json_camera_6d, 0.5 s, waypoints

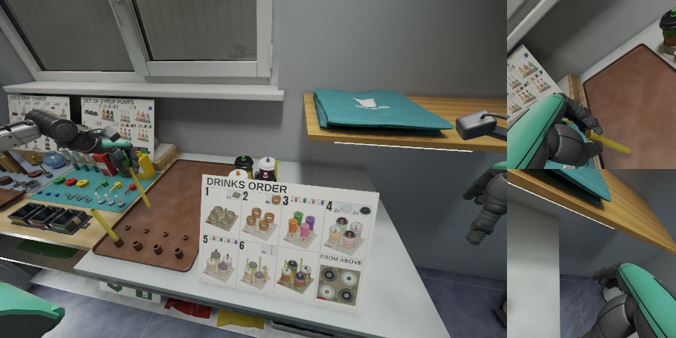R 384 79 317, 2 80 59, 68 -45 58, 96, tips 15 -12 123, 21 106 124, 4 106 125, -13 107 122, -28 104 102. L -384 8 570, 2 81 59, -7 59 -80, 5, tips 14 -36 125, 24 -56 126, 6 -57 125, -10 -40 65, -22 -40 58. Base. Camera 554, -2 -81 -59
{"right": {"position": [0.384, 0.079, 0.317], "rotation": [-0.736, -0.387, 0.555, 0.676, -0.450, 0.583], "gripper": 0.096, "thumb": [0.015, -0.012, 0.123], "index": [0.021, 0.106, 0.124], "middle": [0.004, 0.106, 0.125], "ring": [-0.013, 0.107, 0.122], "little": [-0.028, 0.104, 0.102]}, "left": {"position": [-0.384, 0.008, 0.570], "rotation": [0.997, 0.028, -0.071, -0.074, 0.589, -0.805], "gripper": 0.005, "thumb": [0.014, -0.036, 0.125], "index": [0.024, -0.056, 0.126], "middle": [0.006, -0.057, 0.125], "ring": [-0.010, -0.040, 0.065], "little": [-0.022, -0.040, 0.058]}, "base": [0.000, 0.000, 0.000]}

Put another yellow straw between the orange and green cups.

{"right": {"position": [0.384, 0.079, 0.317], "rotation": [-0.736, -0.387, 0.555, 0.677, -0.450, 0.583], "gripper": 0.096, "thumb": [0.015, -0.012, 0.123], "index": [0.021, 0.106, 0.124], "middle": [0.004, 0.106, 0.125], "ring": [-0.013, 0.107, 0.122], "little": [-0.028, 0.104, 0.102]}, "left": {"position": [-0.337, -0.064, 0.656], "rotation": [0.976, -0.146, 0.162, 0.217, 0.574, -0.790], "gripper": 0.000, "thumb": [0.015, -0.039, 0.124], "index": [0.024, -0.054, 0.125], "middle": [0.006, -0.056, 0.125], "ring": [-0.010, -0.040, 0.065], "little": [-0.021, -0.040, 0.058]}, "base": [0.000, 0.000, 0.000]}
